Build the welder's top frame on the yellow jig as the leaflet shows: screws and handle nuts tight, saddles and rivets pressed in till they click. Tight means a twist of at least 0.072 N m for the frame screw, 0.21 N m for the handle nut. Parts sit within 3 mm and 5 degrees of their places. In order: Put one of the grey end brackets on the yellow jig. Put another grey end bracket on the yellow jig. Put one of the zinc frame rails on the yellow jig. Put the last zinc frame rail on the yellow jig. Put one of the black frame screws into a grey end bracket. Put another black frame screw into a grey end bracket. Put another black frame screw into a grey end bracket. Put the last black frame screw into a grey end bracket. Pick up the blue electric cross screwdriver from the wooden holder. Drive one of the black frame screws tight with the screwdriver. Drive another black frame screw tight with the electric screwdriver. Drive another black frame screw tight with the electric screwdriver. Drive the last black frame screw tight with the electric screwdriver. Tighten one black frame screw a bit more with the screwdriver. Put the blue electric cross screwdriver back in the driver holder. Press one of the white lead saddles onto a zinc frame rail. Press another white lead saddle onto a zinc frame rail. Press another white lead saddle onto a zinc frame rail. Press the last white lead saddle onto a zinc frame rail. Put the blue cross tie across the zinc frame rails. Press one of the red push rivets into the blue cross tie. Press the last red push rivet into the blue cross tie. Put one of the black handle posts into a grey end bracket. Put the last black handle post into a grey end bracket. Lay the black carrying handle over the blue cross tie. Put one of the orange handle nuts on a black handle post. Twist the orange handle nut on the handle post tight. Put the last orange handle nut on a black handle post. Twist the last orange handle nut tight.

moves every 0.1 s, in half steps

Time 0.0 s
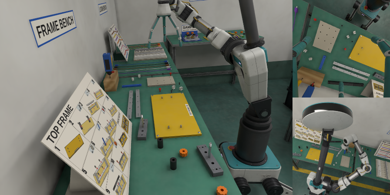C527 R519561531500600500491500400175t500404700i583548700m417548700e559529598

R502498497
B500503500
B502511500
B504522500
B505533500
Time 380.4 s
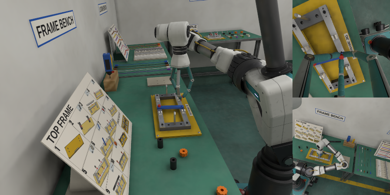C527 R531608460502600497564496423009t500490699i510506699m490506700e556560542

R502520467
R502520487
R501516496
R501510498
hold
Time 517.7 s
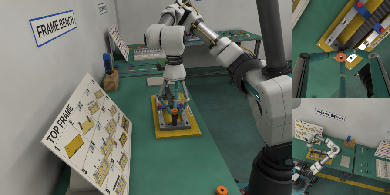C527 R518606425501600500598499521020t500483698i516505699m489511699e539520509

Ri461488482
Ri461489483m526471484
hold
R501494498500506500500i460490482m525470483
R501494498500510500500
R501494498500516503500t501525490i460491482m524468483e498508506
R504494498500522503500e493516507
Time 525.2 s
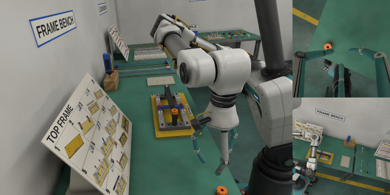C527 R538611356500600501500499600046t500471699i526514699m475515699e515529442

R514516453498466499500
R511520461498472499500
R510522465500476500500
R510522468499478502500
R509520474499480502500
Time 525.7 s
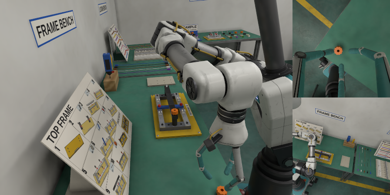C527 R540615347500600501479499598046t500471699i526514699m475515699e514534432

R508514481500486500500
R504508491500492500500
hold
R501500498
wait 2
R501504498e502496501
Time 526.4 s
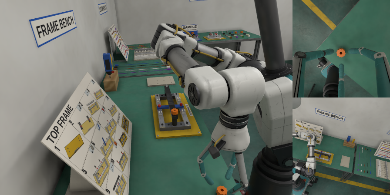C527 R540617345500600501474499597046t500471699i526514699m475515699e514535430

R501508498
R504516498
R502524497
R500524497
R501520498
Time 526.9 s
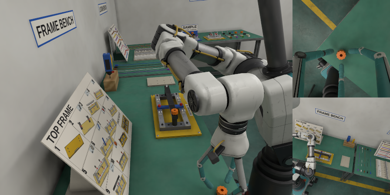C527 R540621345500600501474499597046t500471699i526514699m475515699e514536429

R504516498
R501514498
R501512498
R502508501
hold
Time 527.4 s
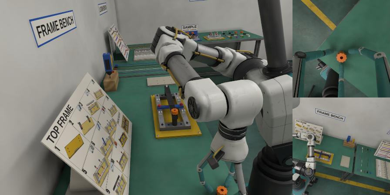C527 R540624345500600501474499597046t500471699i526514699m475515699e514538428

hold
hold
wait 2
Rt500505500i495498500m504497500
Rt500511500i491495500m509494500
Rt500512500i490495500m510494500
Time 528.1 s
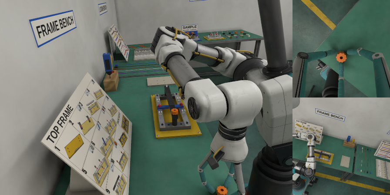C527 R540625345500600501474499597031t500479699i519511699m481511699e514538428

Rt500510500i491495500m509495500
Rt500504499i495497499m505497499
Rt500507497i491495496m510494496
Ri490494496
Rm510494496
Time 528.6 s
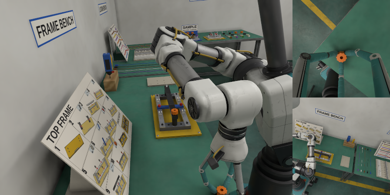C527 R540625345500600501474499597023t500483699i516509699m484509699e514538428

hold
Rt500507498i490495497
Rm510494496
hold
R501496498i489495497m510493496
R501494498
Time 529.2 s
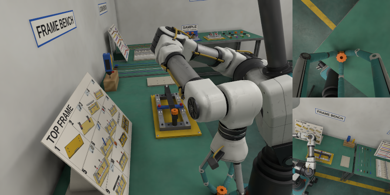C527 R540624345500600501474499597023t500483699i516509699m484509699e514538428

R503488500
R503482500
R502472504500496500500
R500464510500492500500
R499456519500488500500
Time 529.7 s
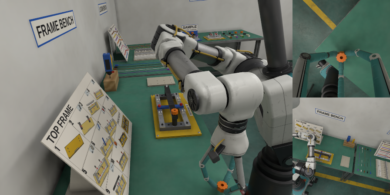C527 R540619346500600500471500596023t500483699i515509699m484509699e514536430

R497452525500486500500
R493450541500482500500
R485452570500474500500
R479456595500468500500
R478458607502466501500
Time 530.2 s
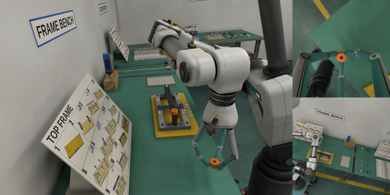C527 R537609360500600500454500589023t500483699i515509699m484509699e512533443

R478458610503466500500e489502612
R478456610503466500500i490494496m511495496
R478458610503466500500
R478460610501466498500
R476464610503466500500
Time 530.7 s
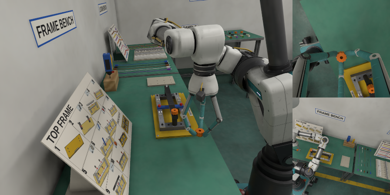C527 R532600385500600500433500574023t500483699i516508699m485509699e511535469

R477470611503464500500
R479482613502462501500e517532618
R478492614503462500500
R478496617503462500500
R478494617503462500500e546532621
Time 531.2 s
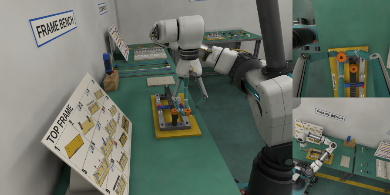C527 R527597411500600500414500551023t500483699i516508699m485509699e516542495

R481496617502460501500e563522626
R480498618502460501500i489495496m510493496e572524623
R478502617503460500500e579524617
R475500615503462500500e582528610
R478498614503462500500e583534601
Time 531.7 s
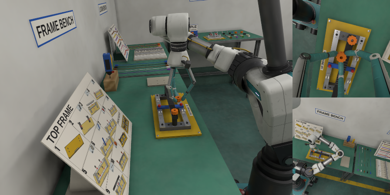C527 R523597438500600500403500523022t500483699i515509699m484508699e532547521

R478498614503460500500e592530595
R480500611502462501500
R483500603502466501500e585532570
R483504596503470500500
R480504591503472500500
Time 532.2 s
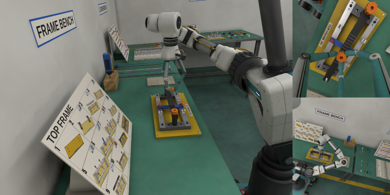C527 R519598462500600500400500496022t500483699i515509699m484508699e551554538

R482502588502472501500
R483500586502474501500
R485502587502474501500
R483502589502474501500m511495496
R485502583503474500500e557520526
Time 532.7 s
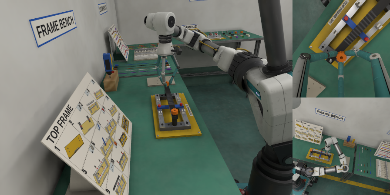C527 R515599482499600500403499476022t500483699i515509699m484509699e564561546

R487502570501478498500
R490502552503482500500
R493500537502486501500
R497500525502490501500
R500498517502492501500
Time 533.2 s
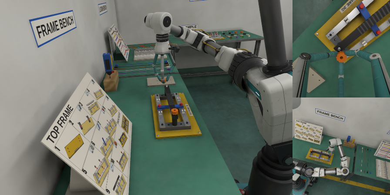C527 R513600493500600500407500464022t500483699i515509699m484509699e572564549

R500498510
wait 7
R502496497
hold
hold
R505498496
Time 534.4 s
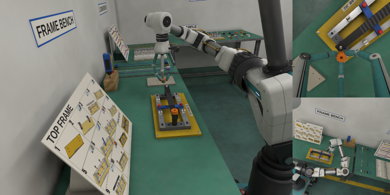C527 R513600494499600501407500463022t500483699i515509699m484509699e572564549

R507500493
R511502491
R515502489
R517502490
R517502490
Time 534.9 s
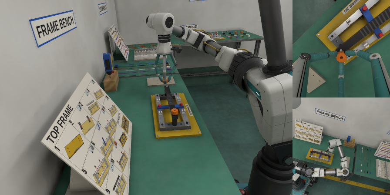C527 R516601493499600501407500463022t500483699i515509699m484509699e573564549

R514502490498498499500
R510502493
R506502495
R505502496500500500500
hold
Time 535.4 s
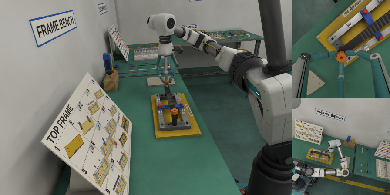C527 R517602492500600500407500462022t500483699i515509699m484509699e574565549

hold
R501498498m512496496
hold
hold
hold
Ri488495496m511494496
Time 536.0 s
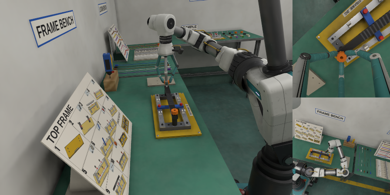C527 R517602492500600500407500462023t500483699i516509699m485510699e574565549

R500498497
hold
R500500497
R501500498
R502502497
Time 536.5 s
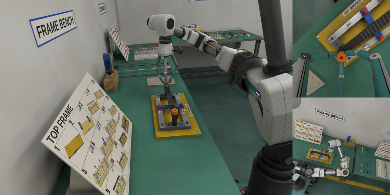C527 R517602492500600500407500462022t500483699i516509699m485509699e574565549

hold
R501502498
Rt500506499i490496497m509495498
R501500498
hold
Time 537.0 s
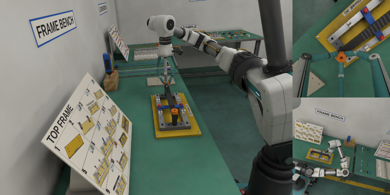C527 R517603492500600500407500462016t500486698i513507698m487507698e574565550

R502498497m510496497
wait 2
R502500497
R501500498
R501502498
hold
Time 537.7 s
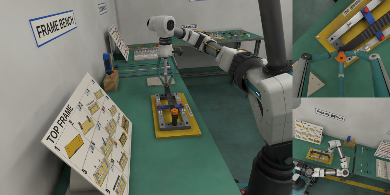C527 R517604492500600500407500462016t500486698i513508698m487507699e575565550

R502502497
hold
R502502497
hold
hold
hold
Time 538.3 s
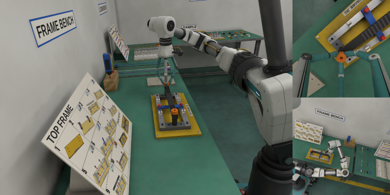C527 R517604492500600500407500462016t500486698i513507698m487507698e575566550

R502502497500514500500
R502502497500528500500
R502502497500548500500
R502502497500564500500
R502502497500584500500e508498503
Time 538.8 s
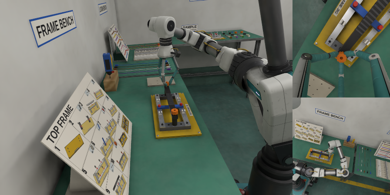C527 R517604492499600500401499486016t500486698i513507698m487508698e575566550

R502502497500598500500
R501500498500608500500
R501500498500612500500
R502500497500612500500
R502500497500612500500e510498503
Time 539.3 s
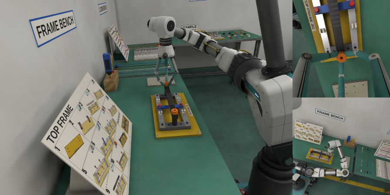C527 R516604492500600501426499568016t500486698i513507698m487508698e575565550

R501500498500612500500
R501500498499614502500
R501502498500612500500
R501500498500612500500
R501500498500612500500e508498503
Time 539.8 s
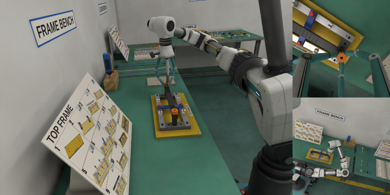C527 R516604492500600500504500600016t500486698i514507698m488508698e575564550

R501500498500612500500
R501500498500612500500
R501500498500612500500
R503500500502612501500i490498497m509494496
R504500498502612501500
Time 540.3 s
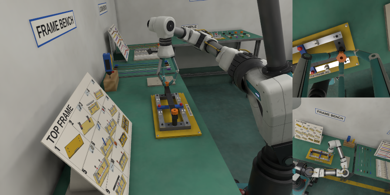C527 R516604493500600500578500562016t500486698i513507698m488507698e576564550

R504500498500612500500e509498501
R502500497500612500500
R504500498500612500500
R502500497500612500500
R501500498500612500500
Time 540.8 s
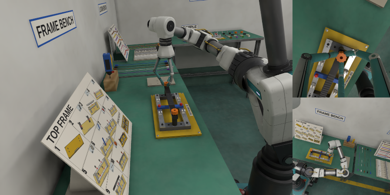C527 R516605493500600500598500481016t500485699i513507698m488507698e576563550

R504500498500610500500e509496504
R504500498500610500500
R504500498500612500500
R504498498500612500500
R504498498500612500500
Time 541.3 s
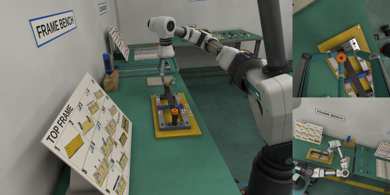C527 R517605493499600500550500413016t500485699i513507698m487507698e577562550

R502500497500610500500
R502500497500610500500
R502500497500612500500e506496502
R502498497500610500500
R502498497500598500500
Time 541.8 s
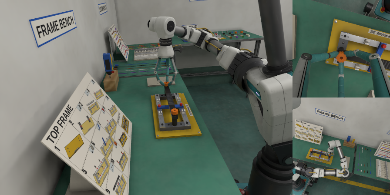C527 R517605492499600500468500405016t500486699i513507698m487507698e577562550

R502500497500584500500
R502500497500566500500
R502498497500548500500
R502498497500528500500
hold
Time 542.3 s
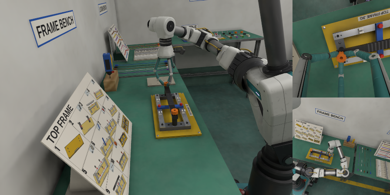C527 R517605492500600501433500426016t500486699i513507698m487507698e577562550

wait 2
Rt500504498i493499498m507496498
Rt500501499i498500499m502499499
Rt500499500i501500500m499500500
Rt500499501i501501500m499501500
Rt500498500i502501500m499501500
Rt500498500m498501500
Rt500493500i505503500m495503500
Rt500492501i506504501m494504501
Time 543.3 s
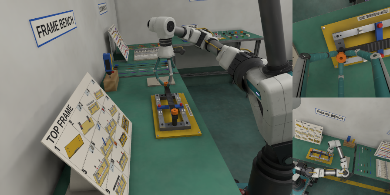C527 R517605492500600501432500427025t500481699i516509698m483509698e577562550

hold
Ri503502501m497502501
Rt500499500i502501501
Rt500499500
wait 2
R502498497500486500500
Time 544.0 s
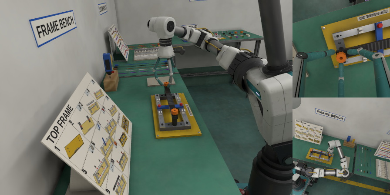C527 R517605492500600501432500426038t500474699i522513699m478512699e577562550

R502496497500472500500
R502496497500454500500
R501496498500440500500
R501498498500414500500e508502503
R501498498500392500500
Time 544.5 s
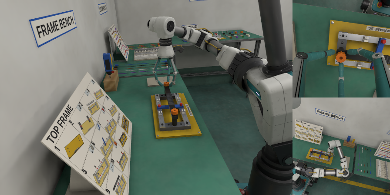C527 R517605492500600500472500404038t500474699i522513699m478512699e577562550

R504498498500376500500
R502498497500370500500
R501498498500368500500
R501496498500366500500e503502502
R502496497502366501500
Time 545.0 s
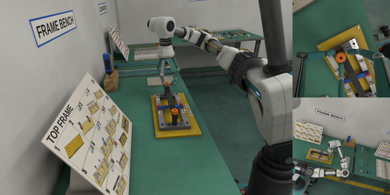C527 R517605493500600499566500425038t500474699i522513699m478512699e577563550

R502496497502368501500
R502498497500368500500
R501498498500368500500
R501498498500368500500e503504502
R501496498502368501500
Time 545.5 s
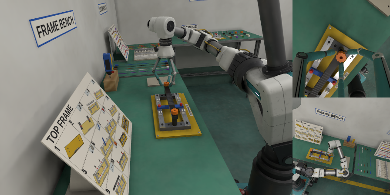C527 R516605493500600500600500507038t500474699i522513699m478512699e576563550

R502496497502368501500
R502496497500366500500
R502498497500366500500e504504501
R501498498500368500500
R501498498500368500500
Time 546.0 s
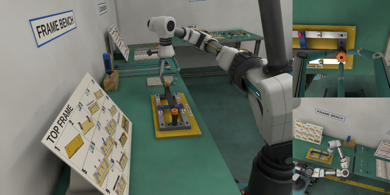C527 R516604493500600500536500593038t500474699i522513699m478512699e576564550

R501498498500368500500
R500498497500368500500
R502496497500368500500e503502502
R502498497502368501500
R501498498502368501500
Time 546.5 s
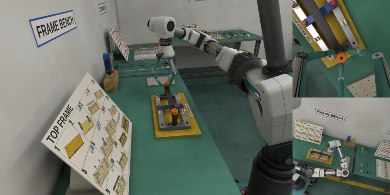C527 R516605492500600500448500586038t500474699i522513699m478512699e576565550

R503498500500368500500
R504496498501366498500
R502498497501366498500e503502502
R502498497500370500500
R501496498500390500500
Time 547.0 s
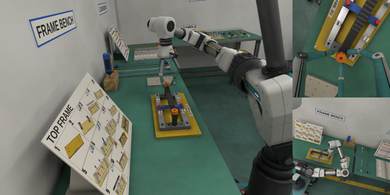C527 R517605492499600500400499491038t500474699i522513699m478512699e575565550

R503496500500416500500
R501498498500450500500
R502498497
hold
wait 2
Rt500505500i495497500m504498500
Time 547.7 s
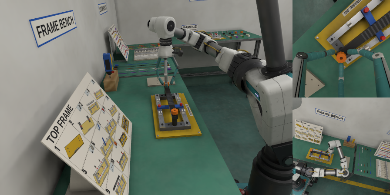C527 R517605492499600500407499462038t500474699i522513699m478512699e575566550

Rt500511500i490495500m509495500
Rt500503499i496498499m504498499
Rt500506498i491495497m509495497
Ri493496497
Rt500502500i496498499m505497499
Rt500502500i496498499m506497499
Rt500503499i494497498m507496498
Rt500504499m508495498
Ri493496498m508495497
Rt500504499
hold
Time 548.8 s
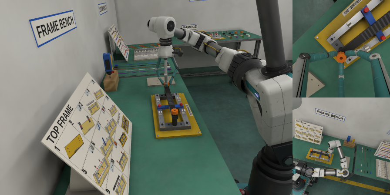C527 R517605492499600500407499463023t500482698i515509699m484510699e575566550

R502498497502506501500m509495497
R501498498502520501500i492496497
R501498498500534500500t500505498
R501498498500546500500m509494497
R501498498500560500500t500504499i493498498m506494498
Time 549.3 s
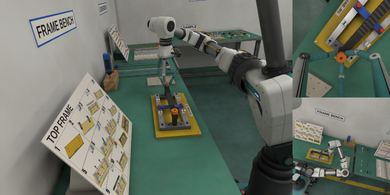C527 R517605492499600500401499484023t500482698i516508699m484510699e575566550

R502498497500580500500e509496501
R502498497500596500500
R504498498500604500500t500504499i493499498
R503500500500606500500
R501498498500608500500i492497498m508494497
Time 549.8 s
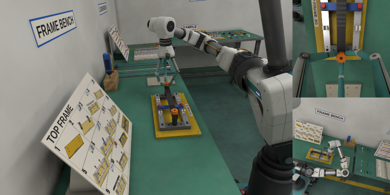C527 R516605492500600501416500555023t500482698i515509699m484510699e575565550

R503498500500608500500t500505499i491497498m509493497
R501498498500608500500t500506498i489496496m510493496e508498503
R501498498500608500500
R501498498500608500500
R504498498502608501500t500507498i489497497
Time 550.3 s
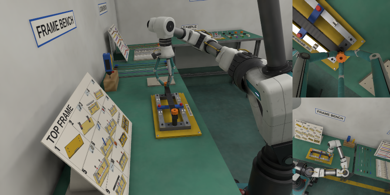C527 R516605492501600500484500599023t500482698i515508698m484509699e576565550

R504498498502608501500t500504499i493499498m505495498
R504498498500606500500e509496501
R502498497499606502500t500505499i491498498m506494498
R502498497499608502500i490497497m508493497
R502498497500608500500t500507498i489497497m509493497
